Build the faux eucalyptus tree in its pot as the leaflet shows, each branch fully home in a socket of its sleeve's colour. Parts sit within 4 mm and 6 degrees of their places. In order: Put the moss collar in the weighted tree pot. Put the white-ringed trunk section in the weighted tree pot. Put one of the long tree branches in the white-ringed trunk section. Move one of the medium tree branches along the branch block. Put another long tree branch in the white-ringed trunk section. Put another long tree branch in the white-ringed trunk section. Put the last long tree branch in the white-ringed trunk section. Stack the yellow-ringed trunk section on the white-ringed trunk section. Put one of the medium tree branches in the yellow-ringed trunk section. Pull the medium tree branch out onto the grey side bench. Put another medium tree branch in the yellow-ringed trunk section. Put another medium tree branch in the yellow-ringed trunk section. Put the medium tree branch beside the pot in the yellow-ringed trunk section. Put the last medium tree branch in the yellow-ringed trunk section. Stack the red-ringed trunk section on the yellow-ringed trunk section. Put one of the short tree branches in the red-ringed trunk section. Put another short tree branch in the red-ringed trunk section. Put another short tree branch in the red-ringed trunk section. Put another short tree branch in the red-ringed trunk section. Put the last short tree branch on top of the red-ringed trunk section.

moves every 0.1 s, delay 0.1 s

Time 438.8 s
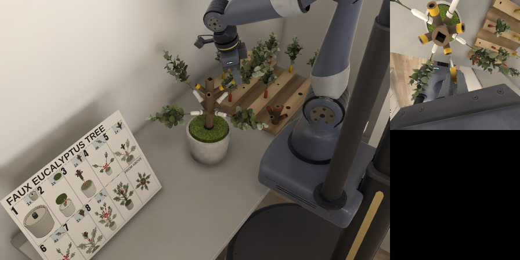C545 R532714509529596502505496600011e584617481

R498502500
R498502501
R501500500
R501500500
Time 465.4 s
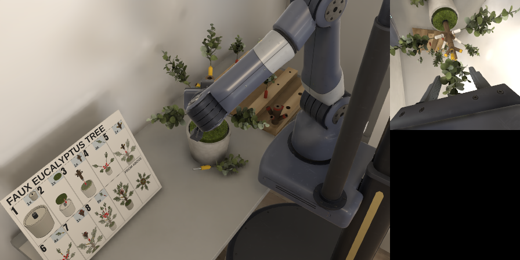C545 R508695476504548588400502504068e566622463

R501503503
R501502504
R501501505
R501501505
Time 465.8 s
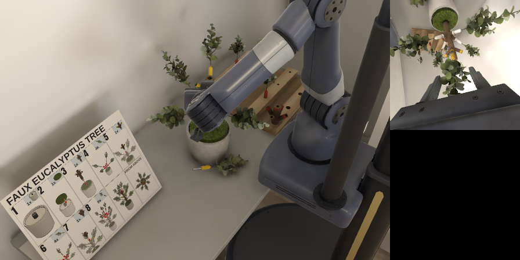C545 R508696477504547588400502504068e566622464

R501501504
R501502504
R501503504
R501503505
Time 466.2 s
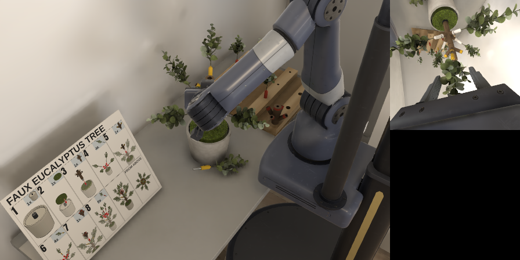C545 R509697479504548588400501504068e566622464

R501503505
R501503505
R501503505
R501503505
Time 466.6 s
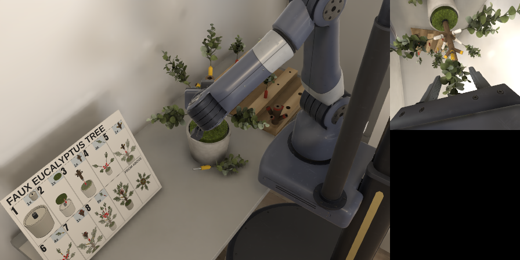C545 R509698480504548588400501504068e565622464

R501503505
R501504505
R502504505
R501503504
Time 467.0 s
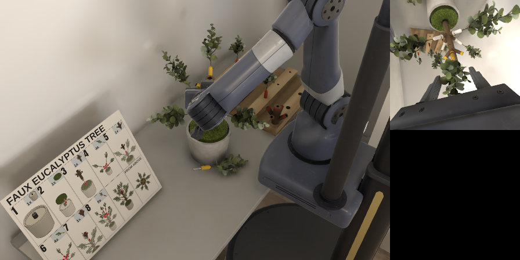C545 R509700482504547588400502504068e565622464

R501501504
R501502504
R501502504
R501502503
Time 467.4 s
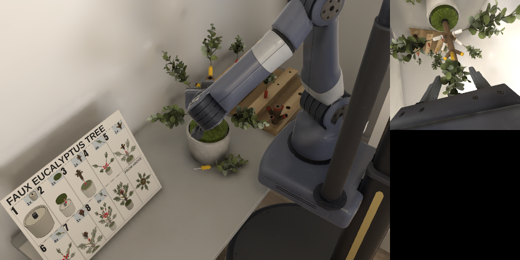C545 R509701483504547588400502504068e565622465

R501502503
R501503504
R501500501
hold
